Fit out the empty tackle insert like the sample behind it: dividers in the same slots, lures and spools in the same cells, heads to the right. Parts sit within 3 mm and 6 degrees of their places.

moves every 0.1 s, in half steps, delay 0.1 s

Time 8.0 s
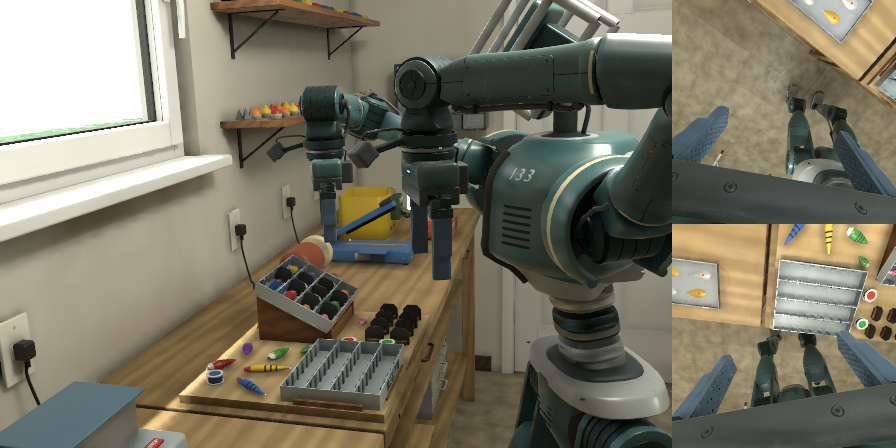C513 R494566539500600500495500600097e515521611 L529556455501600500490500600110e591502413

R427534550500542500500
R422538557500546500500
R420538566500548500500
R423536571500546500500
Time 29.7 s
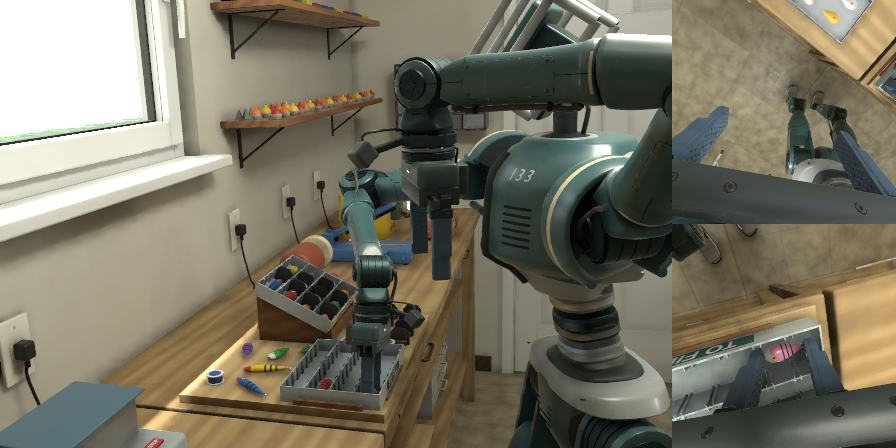C513 R512638537493596472475471408041e514561623 L529556455501600500490500600110e591502413

R499494494472500507500
R498496497486500503500
R499490498
R502478499e498482505
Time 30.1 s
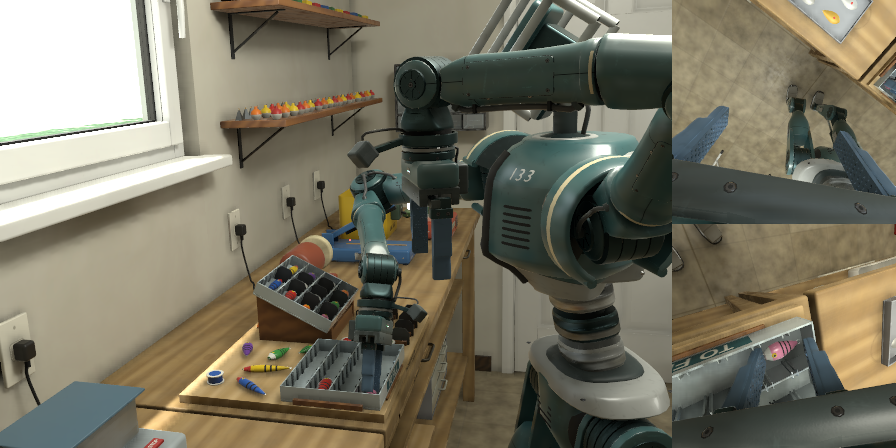C513 R512637536489591459476458413041e518563629 L529556455501600500490500600110e591502413

R500456500500500500500e498470505
R498436501e500462509
R496446514502500499500e506462515
R496472534506500499500
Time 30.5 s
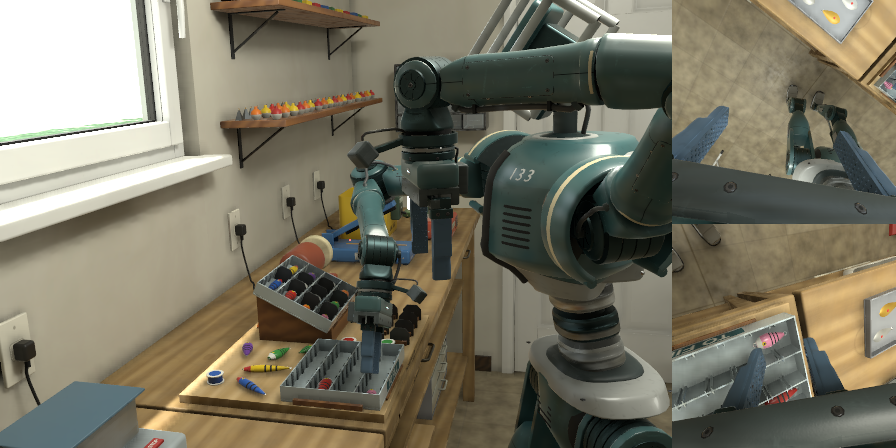C513 R511626537489591460476458413041e519556631 L529556455501600500490500600110e591502413

R490492568514500497500
R483500601519500494500
R480502624524500494500
R481502630526500493500e557476557 Le498500501
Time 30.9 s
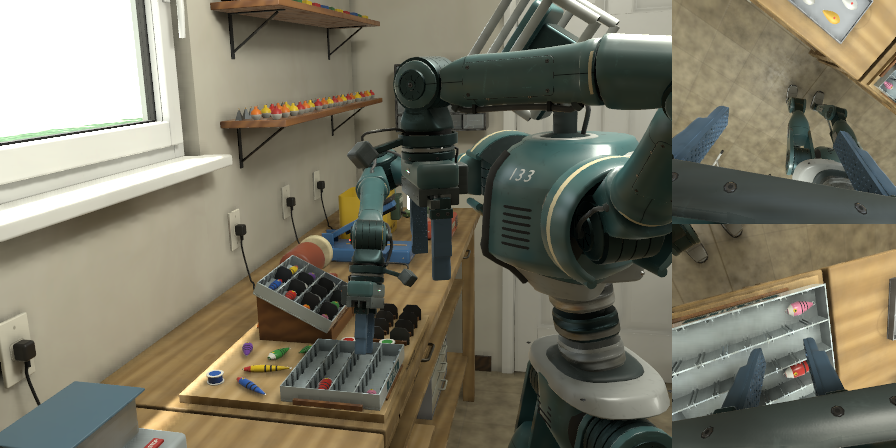C513 R508625557492596472474471408041e528551643 L529556455501600500490500600110e591502413

R481502630527500492500
R480502633527500492500
R482508627526500493500
R481518621524500494500
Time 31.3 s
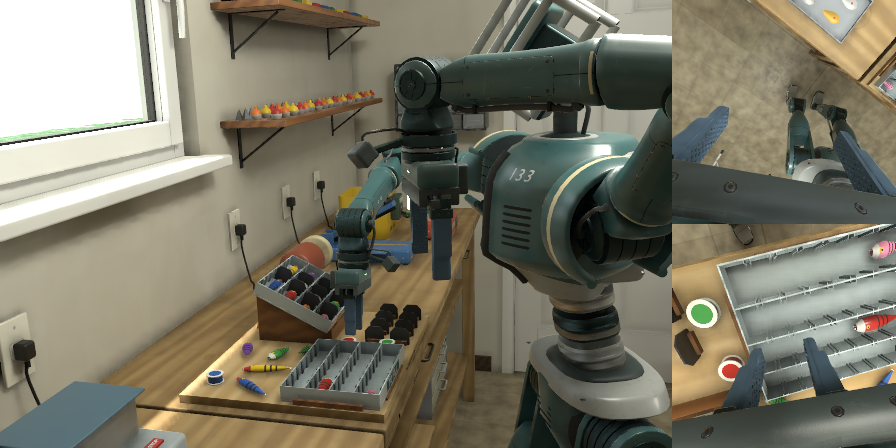C513 R504626584498599490473490404041e540549652 L529556455501600500490500600110e591502413

R485524596520500495500
R491522558512500498500
R496514525506500499500e502496499
R499506510
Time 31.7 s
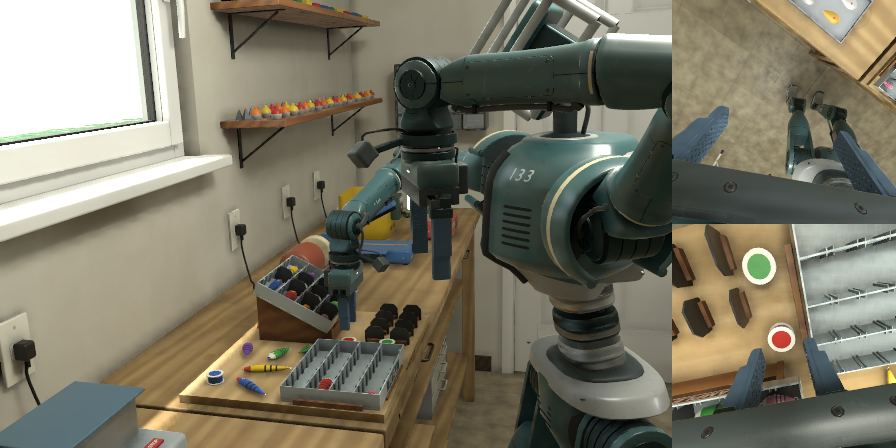C513 R502630599501600500473500404041e544549655 L529556455501600500490500600110e591502413

hold
hold
R499502498
R499512498
R499526498
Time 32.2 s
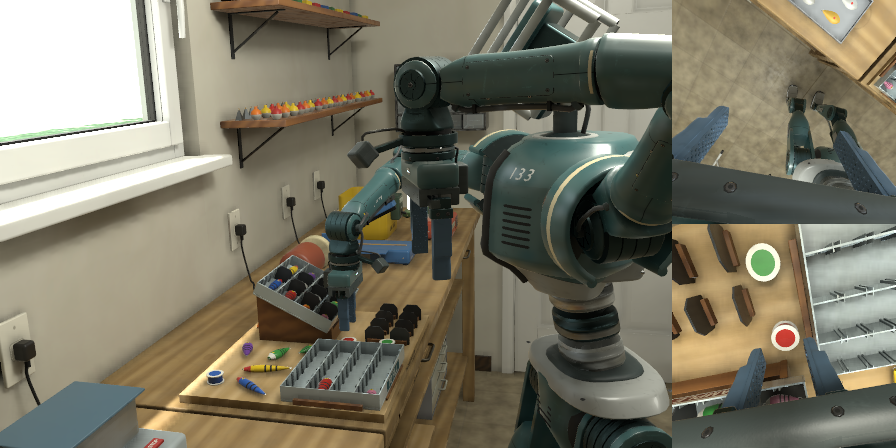C513 R502631599500600500473500404041e544549655 L529556455501600500490500600110e591502413

R501536497
R499538498
R500530500
R500516500
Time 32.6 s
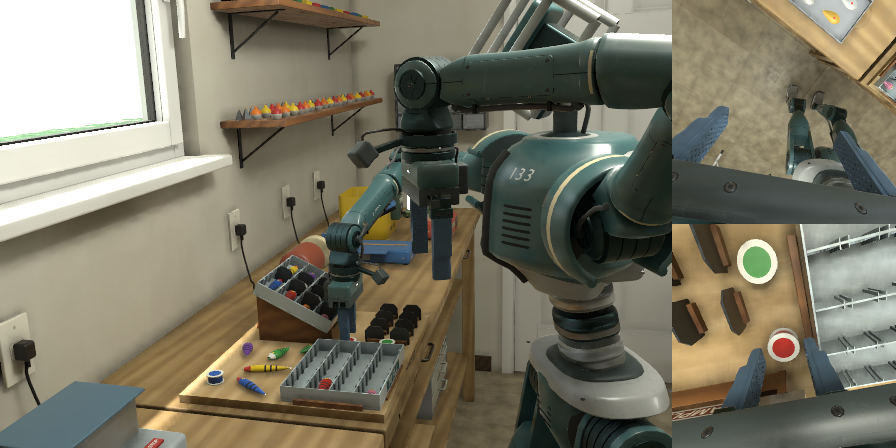C513 R502638598501600500473500404041e541552653 L529556455501600500490500600110e591502413

R500506500
hold
hold
R500500500500500500460
hold
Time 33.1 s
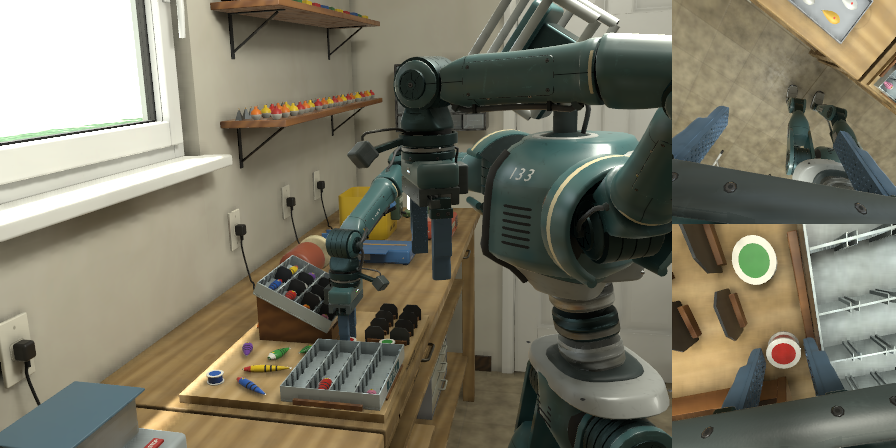C513 R502639598501600500473500404038e541552653 L529556455501600500490500600110e591502413

hold
hold
R500492500
R500478500
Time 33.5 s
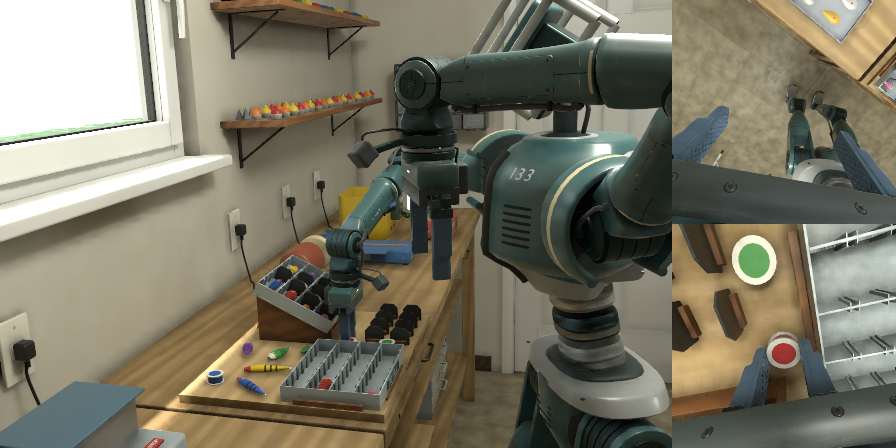C513 R502639598501600500473500404031e541552653 L529556455501600500490500600110e591502413

R502456495
R507434487
R516438468
R529462438e471482482
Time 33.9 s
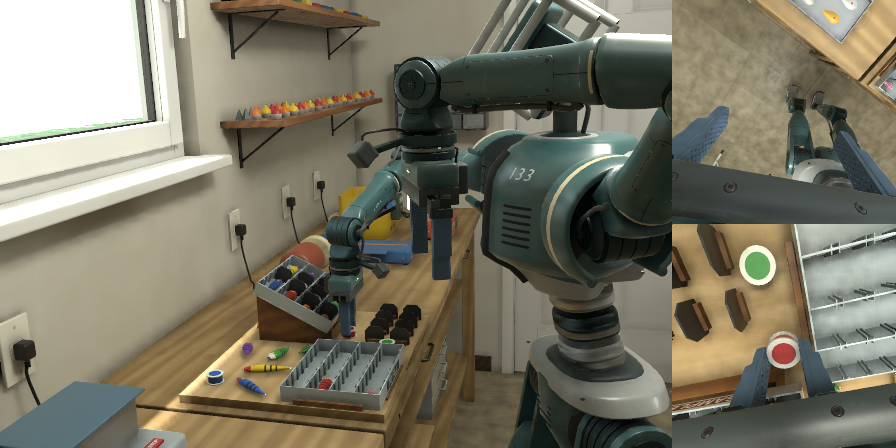C513 R503629596500600500473500404031e543549654 L529556455501600500490500600110e591502413

R536492420
R535516423
R529526440
R517524465
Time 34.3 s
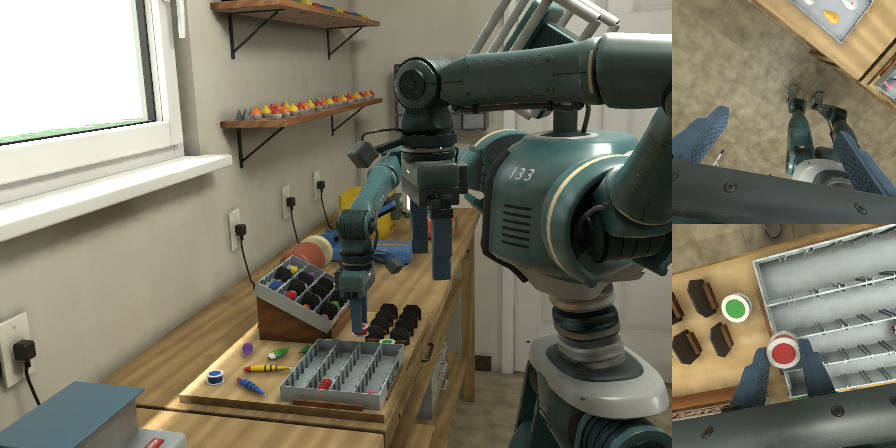C513 R511629580501600500473501404031e532549647 L529556455501600500490500600110e591502413

R507516487
hold
hold
hold
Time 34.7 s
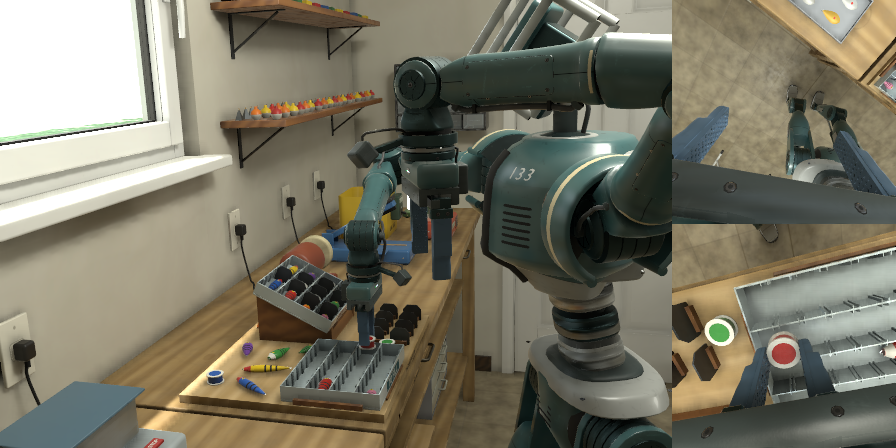C513 R512631578501600500473500404031e531550646 L529556455501600500490500600110e591502413

hold
R497504499
R497508499
R500510500
R500510500
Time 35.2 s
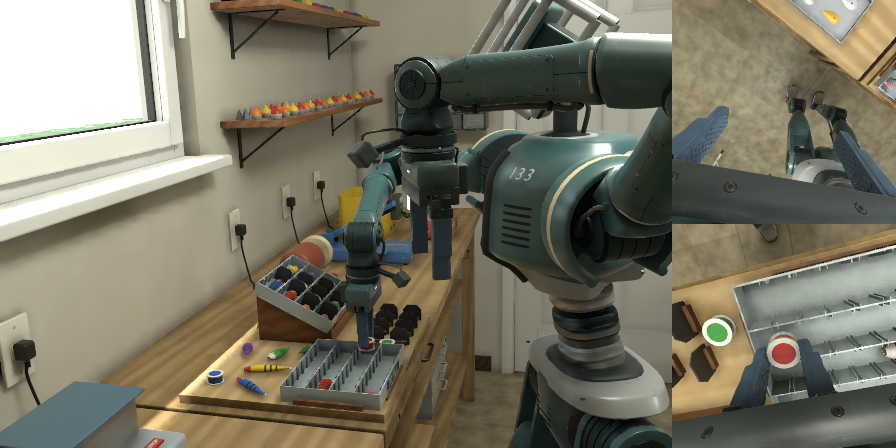C513 R511632578501600500473500404031e531550645 L529556455501600500490500600110e591502413

R500510500
R502512499
R502512499501500502500
R500510500
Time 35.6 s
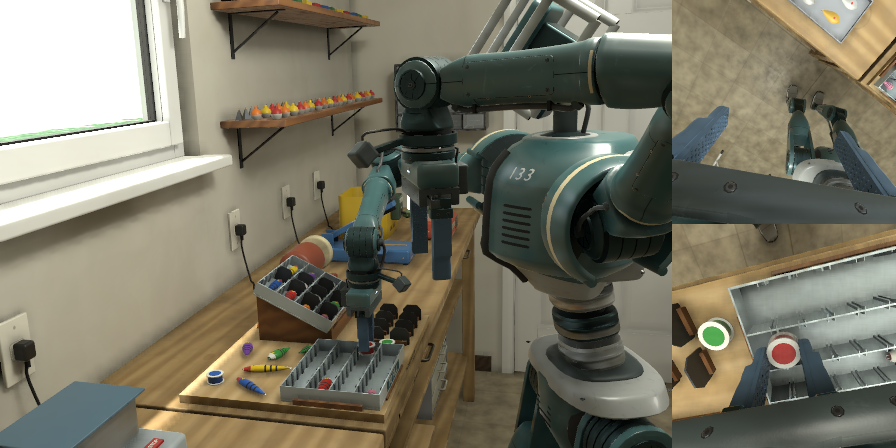C513 R511635578500600500473500404031e530552645 L529556455501600500490500600110e591502413

R500510500
R501512502
R500512500
R498510501
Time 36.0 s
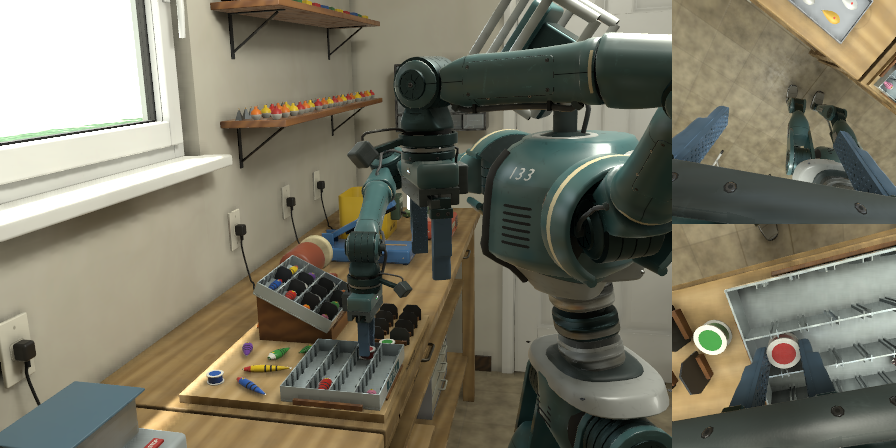C513 R511637578500600500473500404031e530553644 L529556455501600500490500600110e591502413

R498510501
R500508500
hold
R500500500
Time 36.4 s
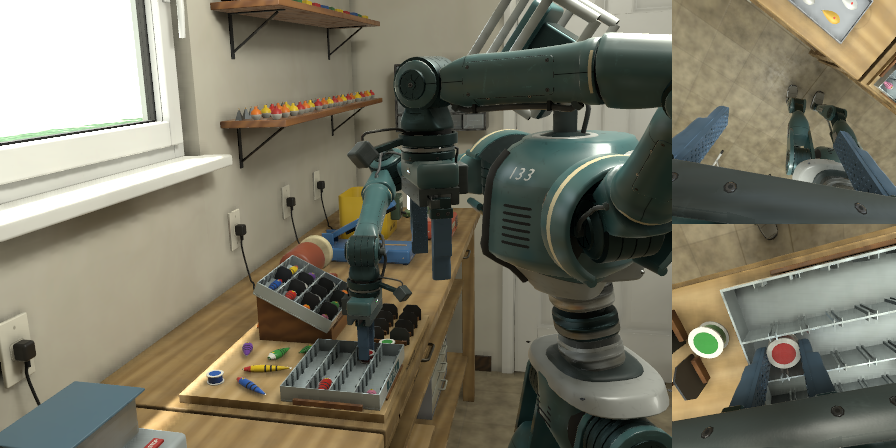C513 R511638578500600500473500404031e530553644 L529556455501600500490500600110e591502413

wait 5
R500500500500500500510
R500500500500500500506
hold
R500500500503500498500
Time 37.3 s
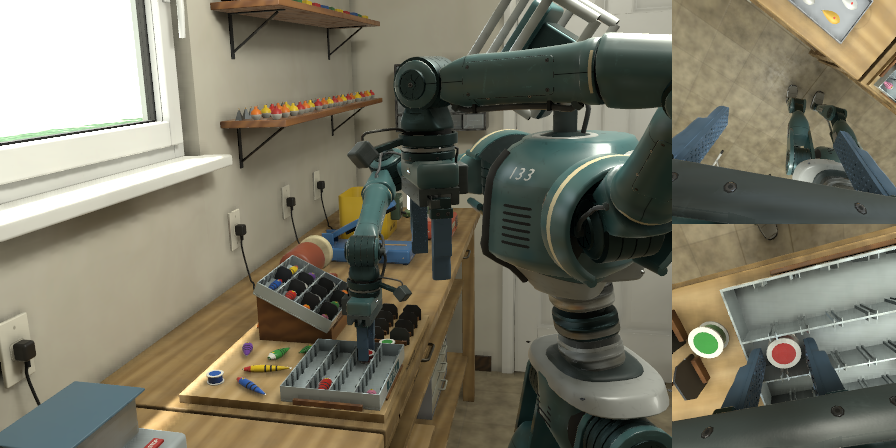C513 R511638578500600501473501404037e530553644 L529556455501600500490500600110e591502413

R500498500511500496500
R500496500524500494500
R501494502534500490500
R502494503535500489500
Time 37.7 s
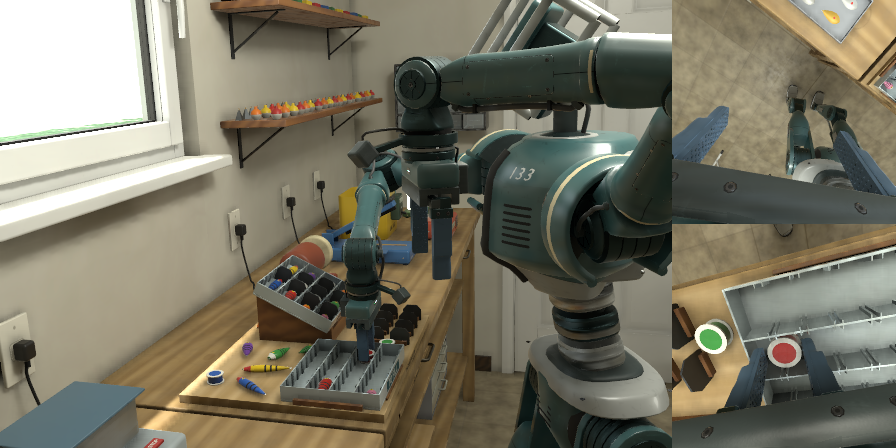C513 R511638579505599516474517405037e523553637 L529556455501600500490500600110e591502413

R500494504532500491500
R500496504522500494500
R500498504511500496500
R501490502
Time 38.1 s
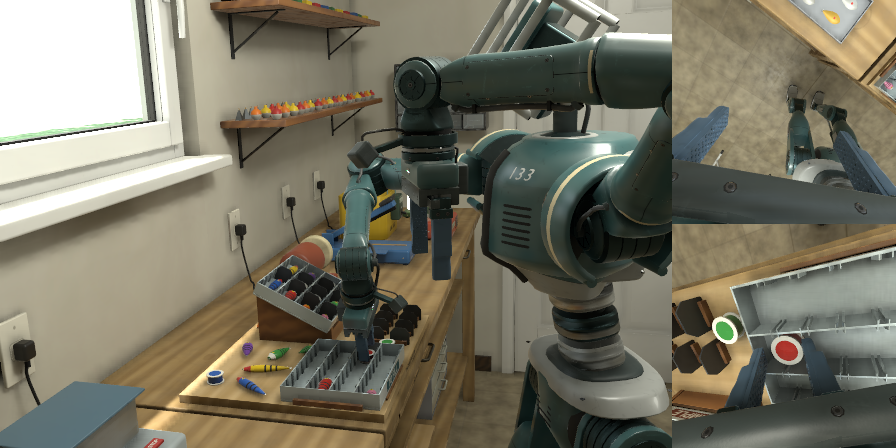C513 R512637580510594533475535410037e517553628 L529556455501600500490500600110e591502413

R500476500
R500452500
R500428500
R491416505497500502500e517452522
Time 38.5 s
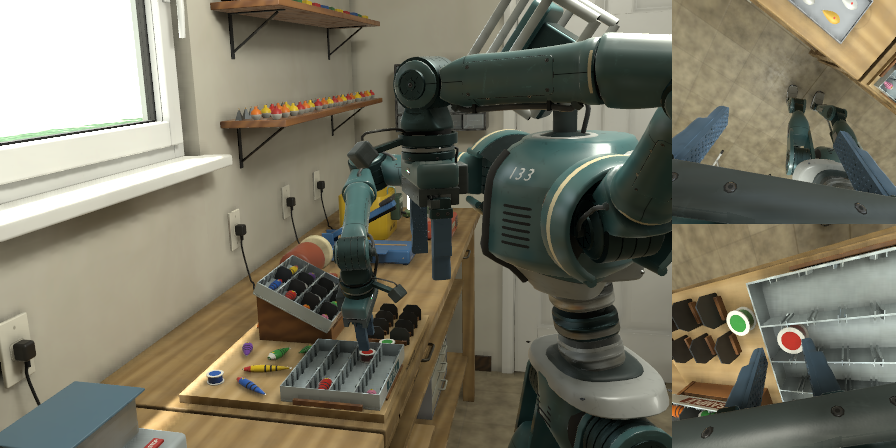C513 R511627580510594533475534409037e518548630 L529556455501600500490500600110e591502413

R480420509490500503535
R463444516481500504500
R442476523472500507500
R429496528468500509500
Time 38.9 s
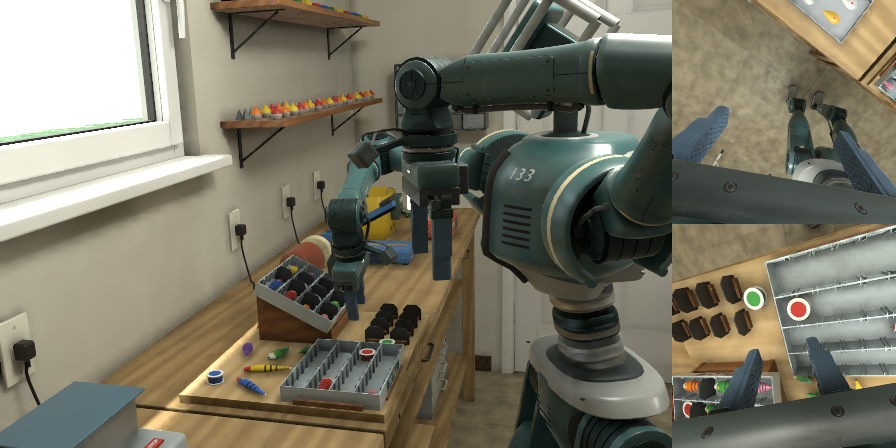C513 R502615583506598517474517405060e526543640 L529556455501600500490500600110e591502413

R431500527466498510500
R446500523473498508500
R467500514485500506500
R483502507493500504500
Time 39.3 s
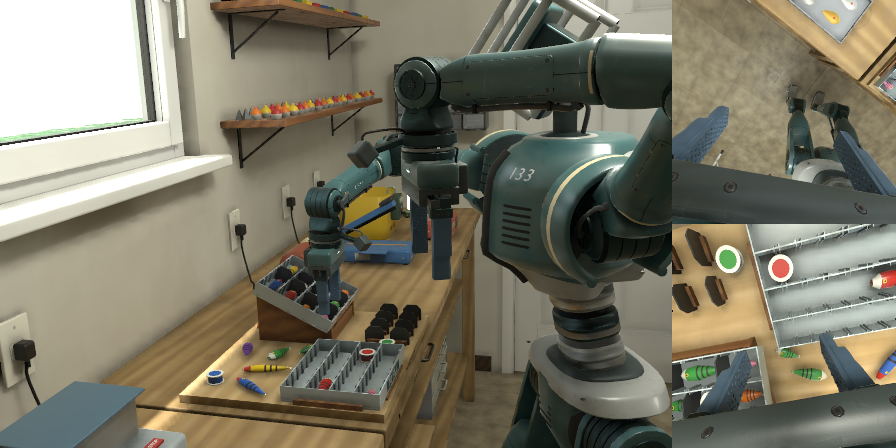C513 R492615587501600501474501403072e533545647 L529556455501600500490500600110e591502413

hold
hold
hold
B499498505
B498492519
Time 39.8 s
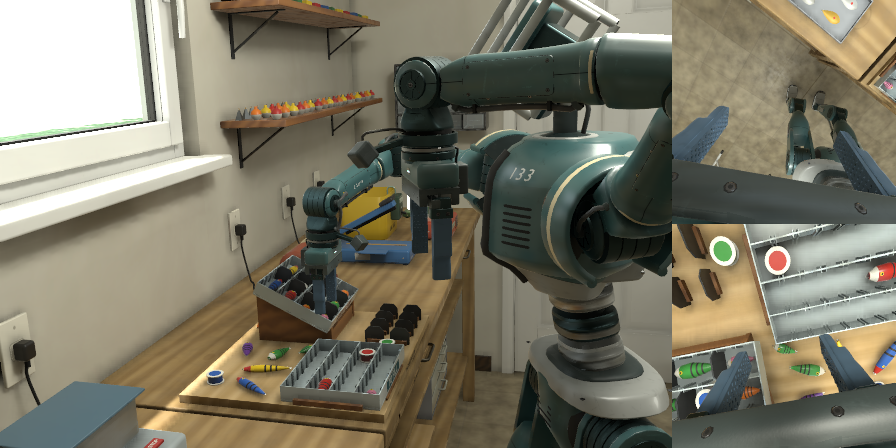C513 R491615588500600500475500403072e533545648 L529556455501600500490500600110e591502413

B496484537
B495478551
B494474560
B494472564
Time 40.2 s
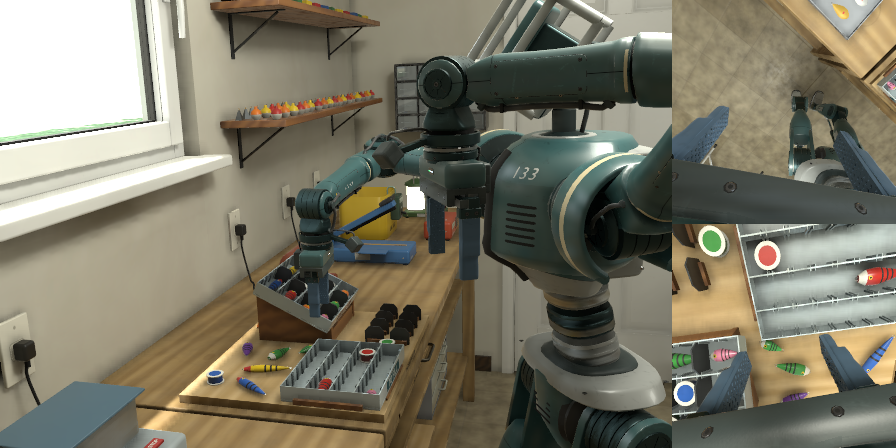C513 R486615582500600500486500401072e519545646 L540556454501600500478500598110e609502421

B494473562
B494478552
B496484537
B498492520
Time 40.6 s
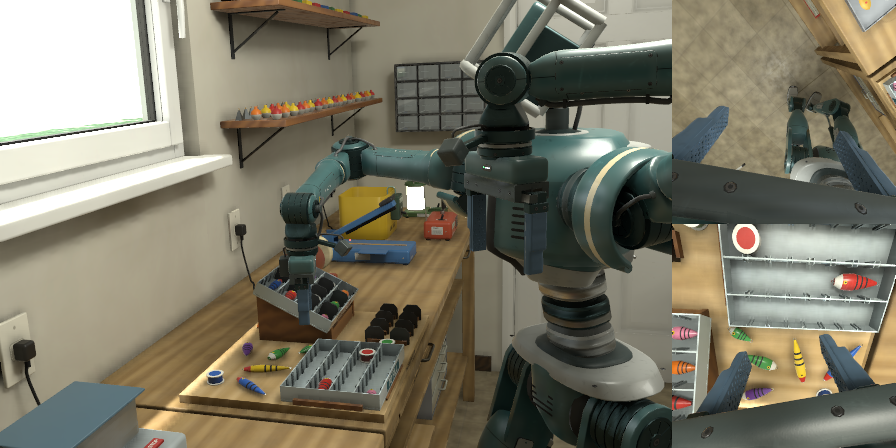C513 R481615573500600500503500400072e503545642 L555556456500600500462500592110e627502434

hold
hold
hold
hold
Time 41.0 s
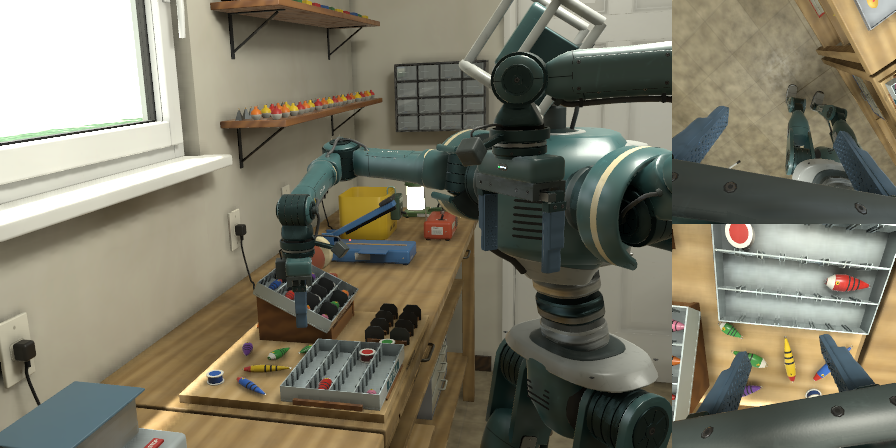C513 R480615571500600500505500400072e502545641 L557556456500600500460500592110e628502435

R498500502
R491502506500500498500
R478504515501500496500
R454518536502498489500
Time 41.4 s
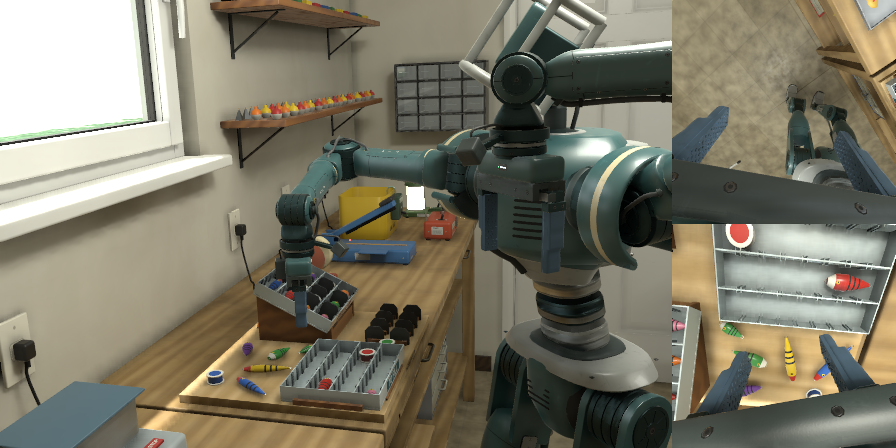C513 R478615572501600500505500400072e502546641 L557556456501600500460500592110e628502435

R429536555501498484500
R414550568502498479500
R410556569502496479500
R411558567502496479500
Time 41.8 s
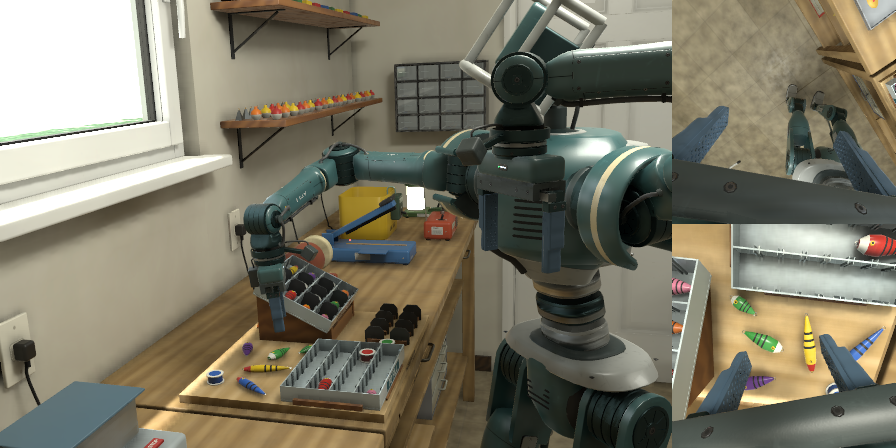C513 R463623584514599501507500400072e500550638 L557556456501600500460500592110e628502435

R418554561502498481500
R441540542502498489500
R468524525501498496500
R487510509
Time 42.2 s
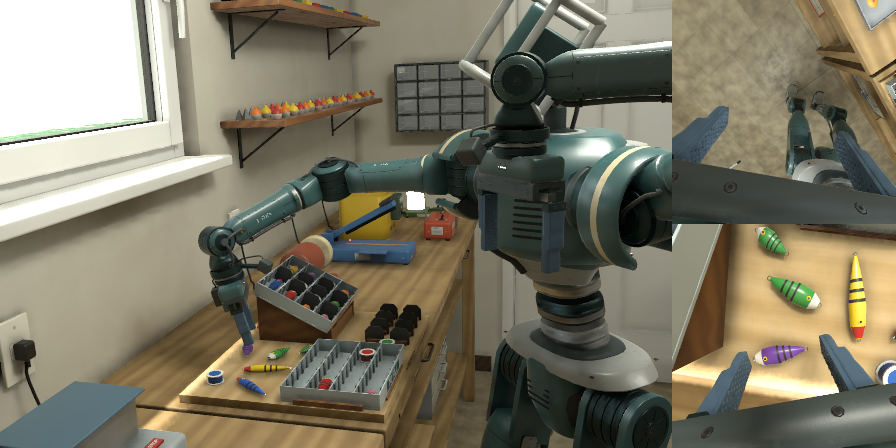C513 R448633595525597502509500400072e495556629 L557556456501600500460500592110e628502435

R496504501500500500500
hold
R500500500
hold
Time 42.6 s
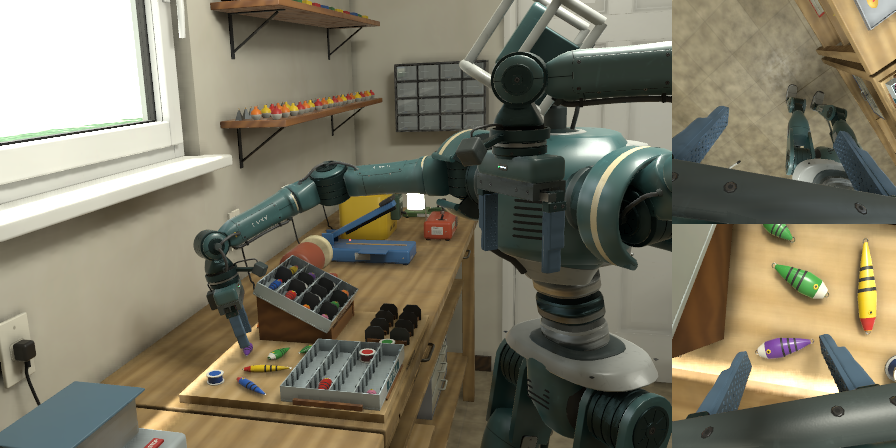C513 R447634596526597502509500400072e495557628 L557556456501600500460500592110e628502435

R503508504
R507520503
R505528503
R502528500
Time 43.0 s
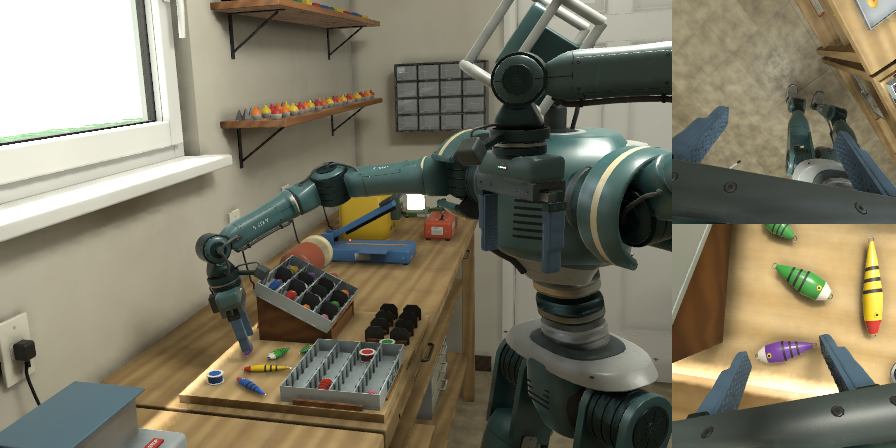C513 R448638596525597502509500400072e495558628 L557556456501600500460500592110e628502435

R500522500
R500512500
R500506500
R500502498500500500460
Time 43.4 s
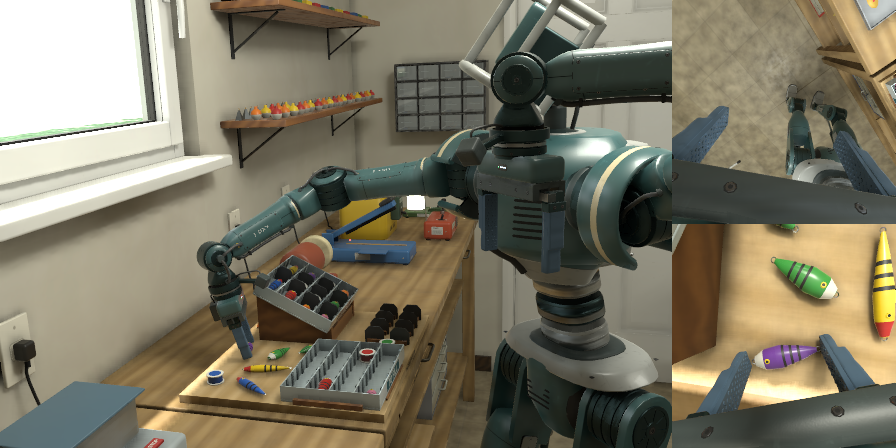C513 R448641596525597502509500400072e495560628 L557556456501600500460500592110e628502435

R500500500500500500460
R500500500500500500460
R500500500500500500460
R500498500500500500490
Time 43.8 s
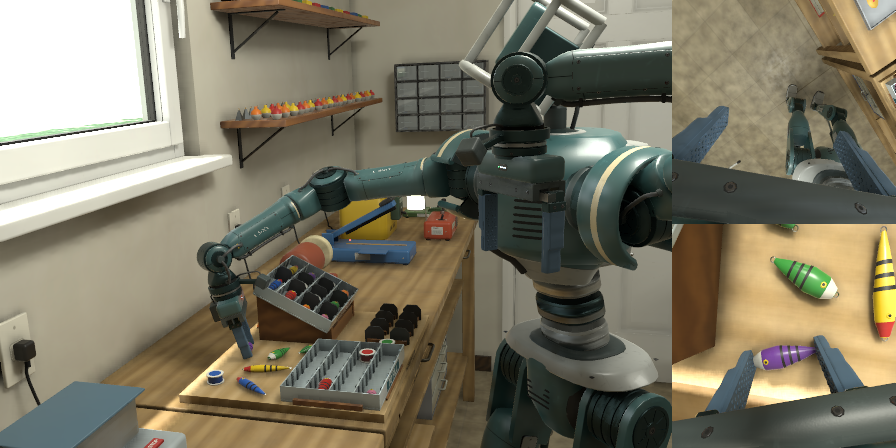C513 R448641596525597502509500400061e495560627 L557556456501600500460500592110e628502435

R500484500500500500490
R500468500500500500490
R502442500e503468516
R507424496e506458521
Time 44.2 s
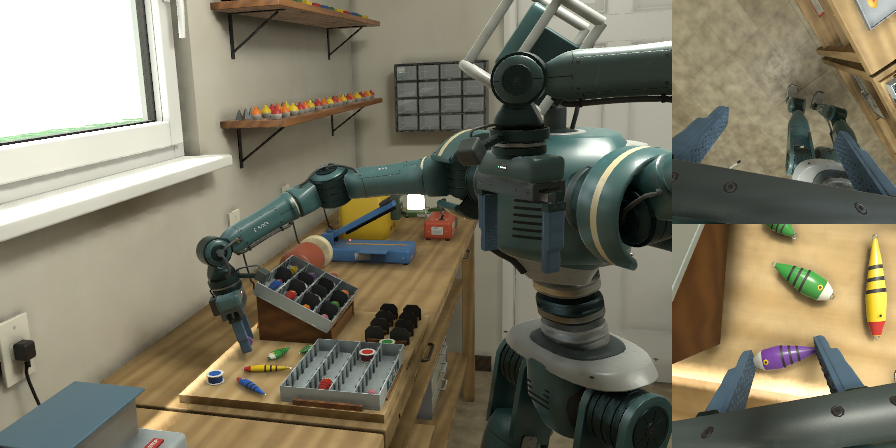C513 R448632596525597502509500400061e496556630 L557556456501600500460500592110e628502435

R532434487500506500500
R561460478500512500500
R589484468500518498500
R610496458500524498500
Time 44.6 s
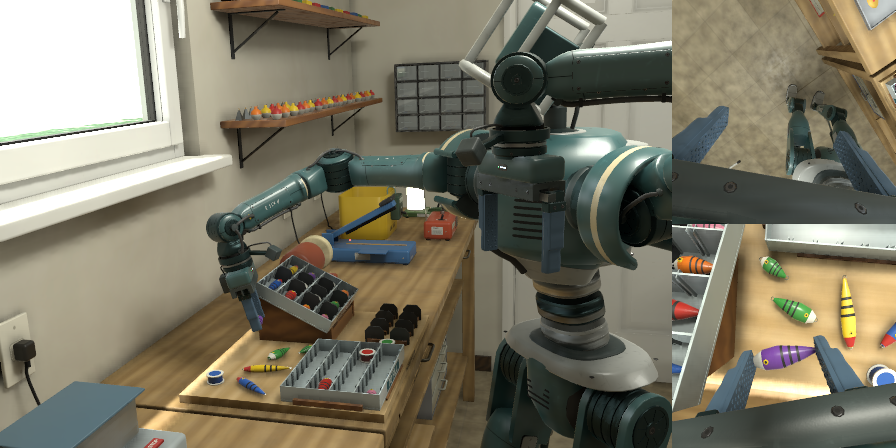C513 R460625592525597500501500400061e500550639 L557556456501600500460500592110e628502435

R619500454500524498500
R623500453500524498500
R622504455500524498500
R614512457500524498500
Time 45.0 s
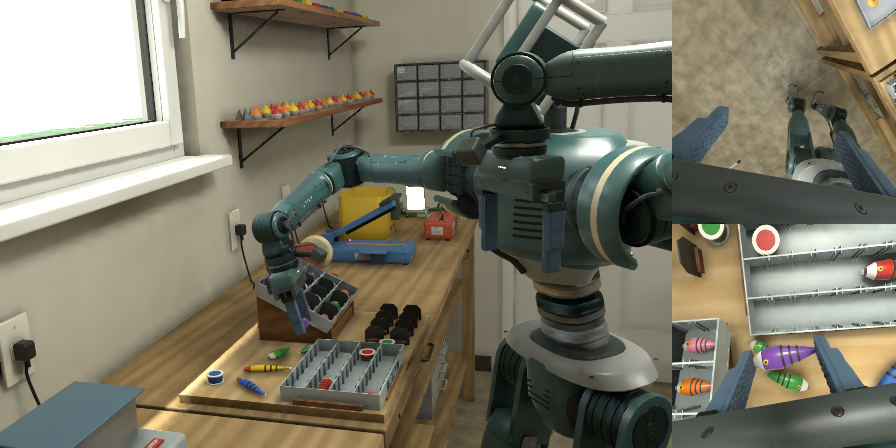C513 R486625582525597496483500401061e506550647 L557556456501600500460500592110e628502435

R587528466500518498500
R559540478500512500500e498506498
R529536490
R509522496
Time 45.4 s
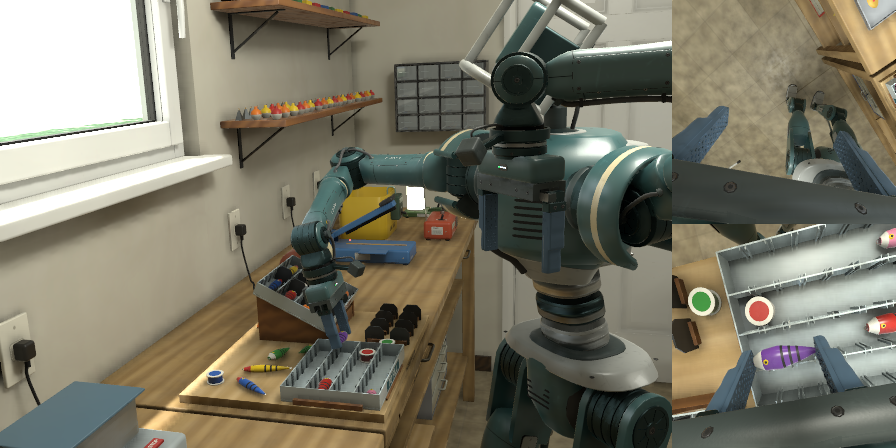C513 R500631577525597493473500404061e506552648 L557556456501600500460500592110e628502435

R502512500
hold
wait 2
R498500500
R498504500
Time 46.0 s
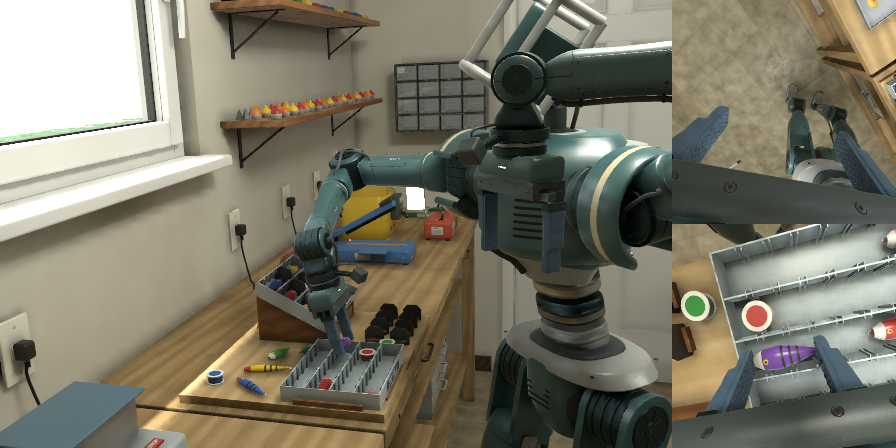C513 R500633577525597493474500404061e506553647 L557556456501600500460500592110e628502435

R498506498500502498500
R500508500
R500510500500500500500
R500512500
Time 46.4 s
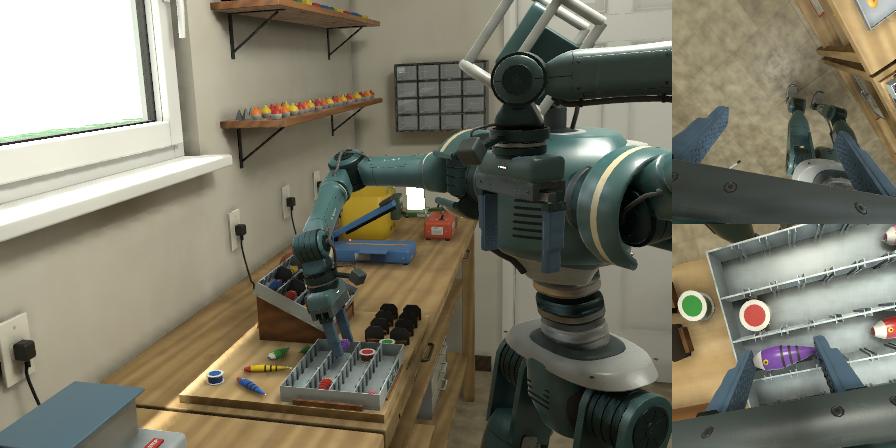C513 R500634577526596493473500404061e506553647 L557556456501600500460500592110e628502435

R500512500
R500510500
R500510500
R500510500
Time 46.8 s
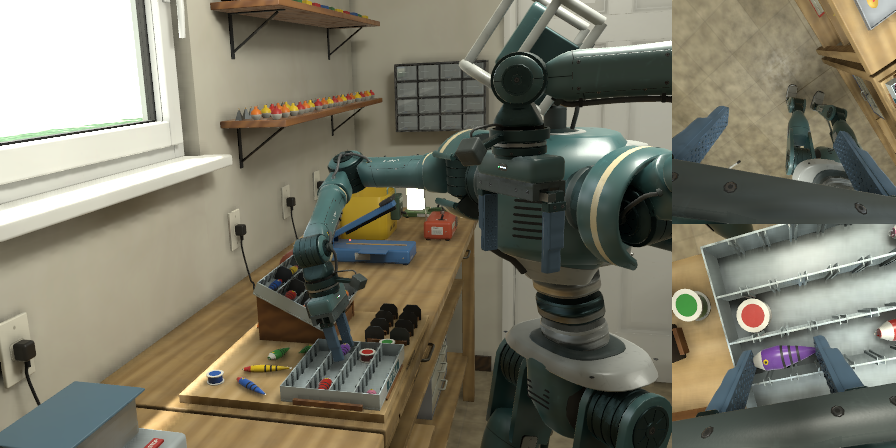C513 R500637577525596493473500404061e505554646 L557556456501600500460500592110e628502435

R500510500
R500510500
R500510500
R500510500
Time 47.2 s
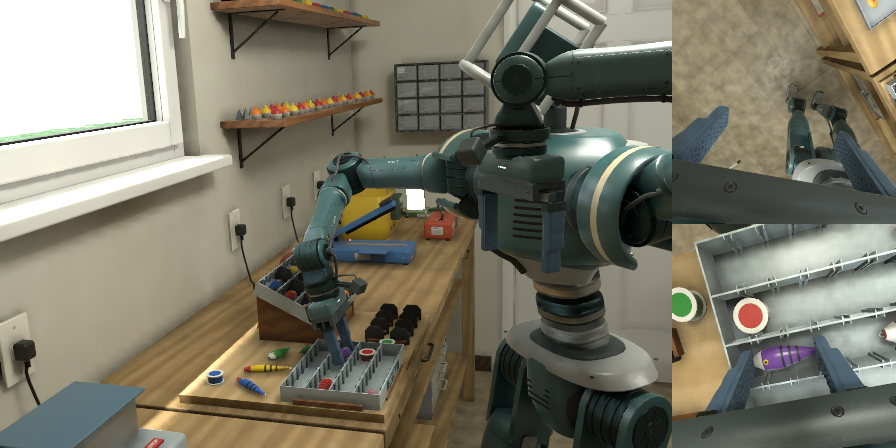C513 R500639577525596493473500404061e505555646 L557556456501600500460500592110e628502435

R500508500
hold
hold
R500502500500500500510
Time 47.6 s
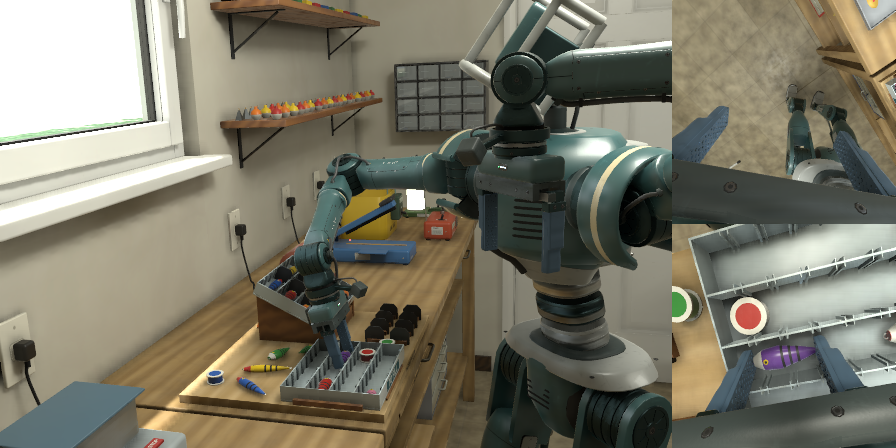C513 R500640577525597493473500404061e505555646 L557556456501600500460500592110e628502435

R500502500500500500504
R500500500500500502500
R500496500510500508500
R500492502520500516500
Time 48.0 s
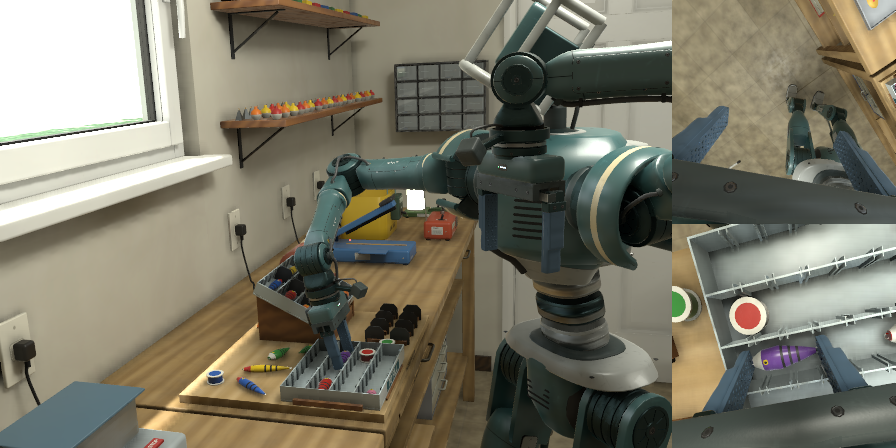C513 R500640577523597496473502404065e504555645 L557556456501600500460500592110e628502435

R500490502529498523500
R501488504535496522500
R502490508533496514500
R502492510528496507500e474490454
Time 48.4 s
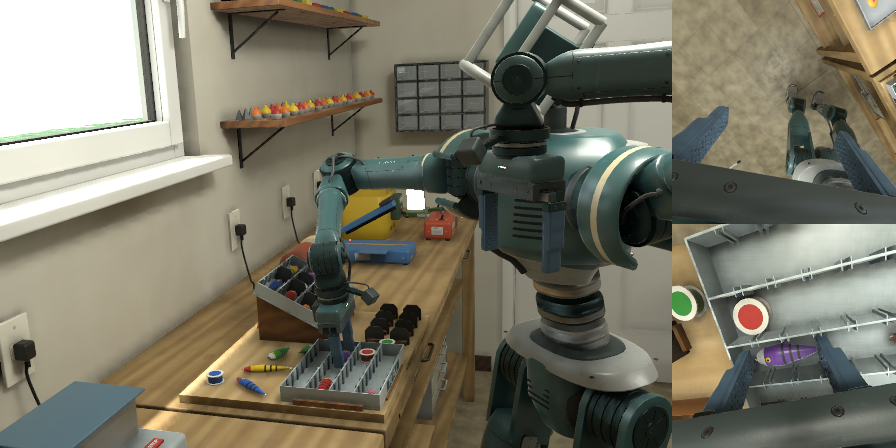C513 R500638578509598519474521406065e499554636 L557556456501600500460500592110e628502435

R502496508517498503500
R501496504
R500486502
R500470500500500498500
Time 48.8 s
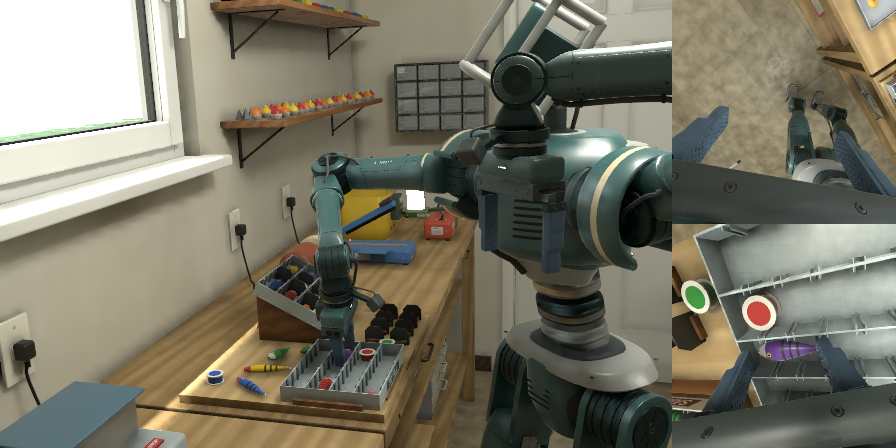C513 R500637579507596526474528407065e497552633 L557556456501600500460500592110e628502435

R500454500
R496450501
R482468502498500498500
R458490504495500495506
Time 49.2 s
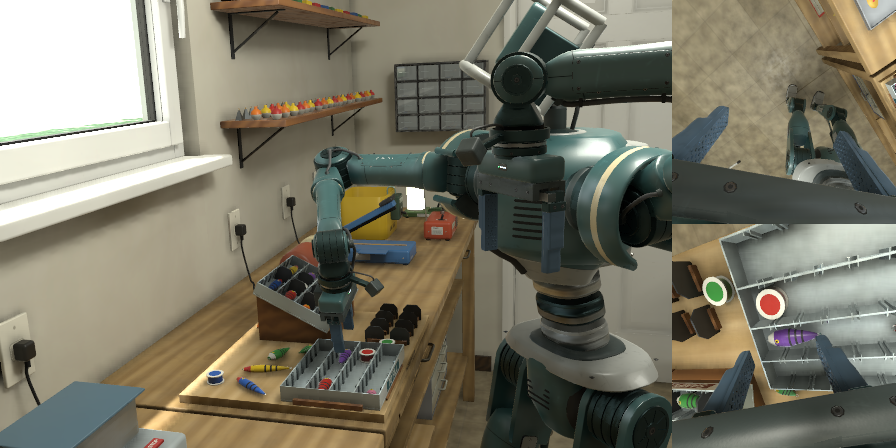C513 R500627579508596526475527407065e498549635 L557556456501600500460500592110e628502435

R424500509490500492500
R396502511485500489500
R380502512484500489500e497502495
R378500514484500489500e490500482
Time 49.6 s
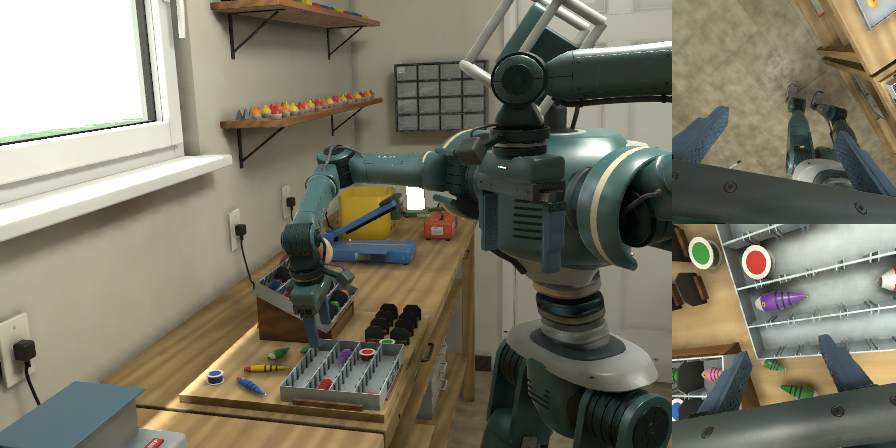C513 R481627581515597518476521405071e499549636 L557556456501600500460500592110e628502435

R380500512484500489500
R378500514484500489500
R392500520484498491500
R405500525486498491500
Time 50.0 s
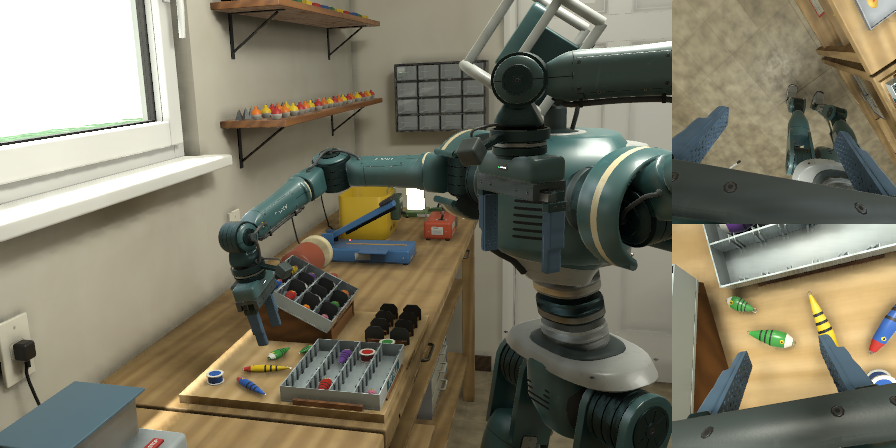C513 R453627585524597504477510403071e495552628 L557556456501600500460500592110e628502435

R422502536488500492500
R441502553489500494500
R452504567491500494500
R464504576491500496500
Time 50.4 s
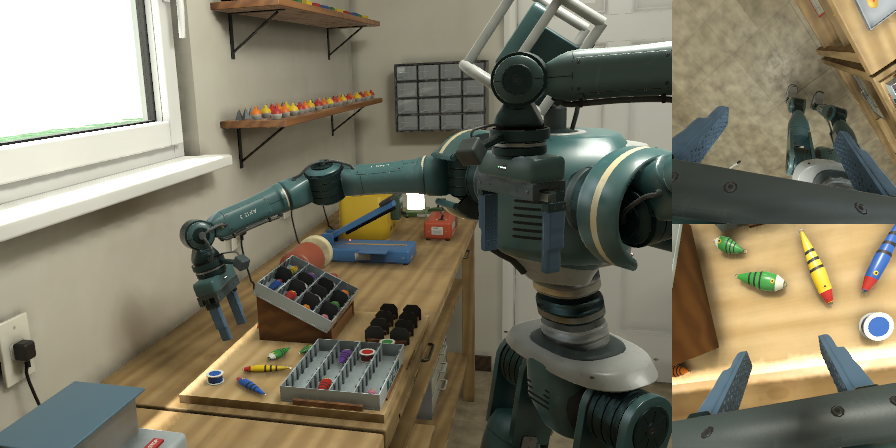C513 R440627594529596497478503403071e492557619 L557556456501600500460500592110e628502435

R488506592493500497500
R512506612498500498500
R532504620
R542502616
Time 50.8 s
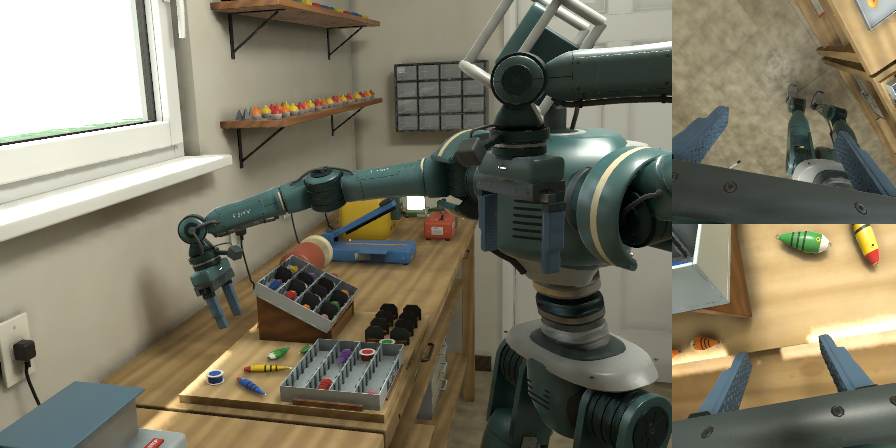C513 R439628615531595493478500402071e495558628 L557556456501600500460500592110e628502435

R543500614
R543504612
R542518608
R537528593
